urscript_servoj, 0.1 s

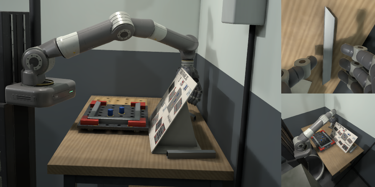R joints -16 62 46 60 -69 87 -6, 635 426 66, 3 -2 -100, 79 62 1, 43, tips 0 -34 176, 30 33 178, 0 32 178, -30 32 178. Torso joints 719. Base. Camera 1007 -1410 483, -31 93 -21, 95 32 4
servoj([-0.2769, 1.0777, 0.8048, 1.0469, -1.2016, 1.5120, -0.1101])
rq_move(183)
set_thumb([0.000, -0.034, 0.176])
set_index([0.030, 0.033, 0.178])
set_middle([0.000, 0.032, 0.178])
set_ring([-0.030, 0.032, 0.178])
set_torso([0.719])
set_base([0.000, 0.000, 0.0000])

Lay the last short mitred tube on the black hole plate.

servoj([-0.2573, 1.0868, 0.8154, 1.0325, -1.1849, 1.5200, -0.1599])
set_thumb([0.000, -0.035, 0.176])
set_index([0.030, 0.032, 0.178])
set_base([0.000, 0.000, 0.0001])
